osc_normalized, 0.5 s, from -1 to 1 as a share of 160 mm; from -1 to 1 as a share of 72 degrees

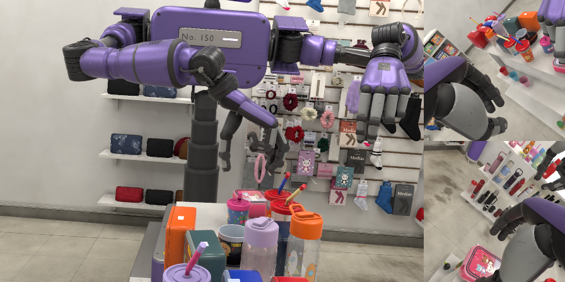R 712 146 137, 1 1 -100, -16 99 1, 112, tips 26 12 217, 41 151 219, 12 151 219, -17 70 115, -37 69 105. L 715 492 255, 0 0 -100, -94 34 0, 25, tips 26 -56 218, 41 -107 219, 11 -107 219, -17 -70 116, -38 -68 104. Camera 1954 3 455, -98 2 -20, 1 100 7

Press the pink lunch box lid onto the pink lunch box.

[-0.311, -0.384, 0.537, -0.001, -0.001, -0.003, -0.34, 0.000, 0.000, 0.000, 0.000, 0.000, 0.000, 0.000, 0.000, 0.000, 0.000, 0.000, 0.000, 0.000, 0.000, 0.000, 0.000, 0.000, 0.000, 0.000, 0.000, 0.000, 0.71, 0.000, 0.000, 0.000, 0.000, 0.000, 0.000, 0.000, 0.000, 0.000, 0.000, 0.000, 0.000, 0.000, 0.000, 0.000]
